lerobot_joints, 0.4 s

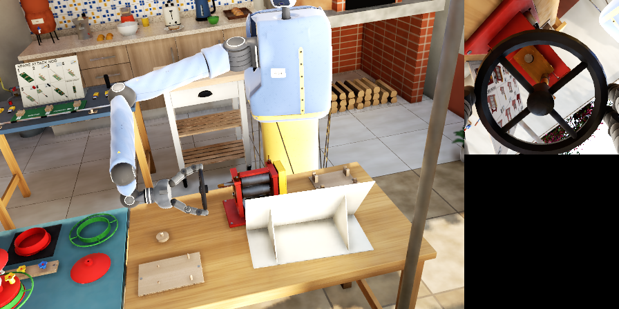R joints 77 67 -98 84 -48 81 -23, 681 -383 151, -24 97 -8, -70 -11 71, 152, tips 0 -90 177, 15 87 179, -15 87 178. Torso joints 656. Base. Camera 1887 -82 1039, -85 -11 -52, -7 99 -11
{"j1.pos": 76.7, "j2.pos": 66.7, "j3.pos": -97.7, "j4.pos": 83.9, "j5.pos": -47.9, "j6.pos": 81.1, "j7.pos": -23.1, "grip.pos": 100, "thumb_x.pos": 0.0, "thumb_y.pos": -89.8, "thumb_z.pos": 176.8, "index_x.pos": 15.2, "index_y.pos": 87.2, "index_z.pos": 178.7, "middle_x.pos": -15.2, "middle_y.pos": 87.0, "middle_z.pos": 178.0, "t1.pos": 656.3, "forward.pos": 0.0, "left.pos": 0.0, "turn_left.pos": 0.0}

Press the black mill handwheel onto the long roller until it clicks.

{"j1.pos": 69.4, "j2.pos": 66.9, "j3.pos": -89.8, "j4.pos": 84.7, "j5.pos": -45.4, "j6.pos": 81.6, "j7.pos": -20.0, "grip.pos": 92, "thumb_x.pos": 0.0, "thumb_y.pos": -51.3, "thumb_z.pos": 184.2, "index_x.pos": 15.2, "index_y.pos": 59.3, "index_z.pos": 185.2, "middle_x.pos": -15.2, "middle_y.pos": 58.1, "middle_z.pos": 184.2, "t1.pos": 656.5, "forward.pos": 0.2, "left.pos": 0.0, "turn_left.pos": 0.0}
